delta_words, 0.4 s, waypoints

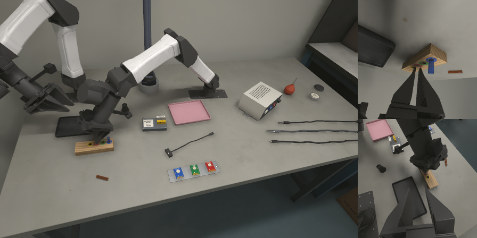R -325 500 500, 66 73 -14, -3 -16 -99, 33. L -233 606 446, -48 79 -38, 62 0 -78, 9. Camera 646, 7 72 69, 99 -10 0

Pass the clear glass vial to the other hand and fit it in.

R right 0 tipaway 0 L left 1 down 2 near 1 open 15
